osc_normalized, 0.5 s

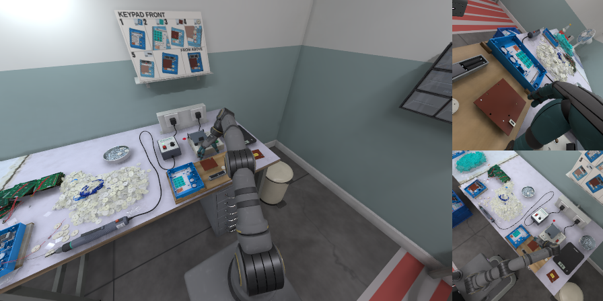R 559 -86 51, 0 0 -100, 1 100 0, 81, tips 13 -10 103, 18 89 104, 3 84 106. Base. Head -29 41. Camera 14 117 580, 66 -37 -66, -49 -87 0

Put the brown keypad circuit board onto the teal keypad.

[-0.065, 0.048, -0.023, 0.004, 0.007, 0.007, -1.00, 0.000, 0.000, 0.000, 0.000, 0.000, 0.000, 0.001, 0.014, 0.002, 0.000, 0.000, 0.000, 0.000, 0.000]
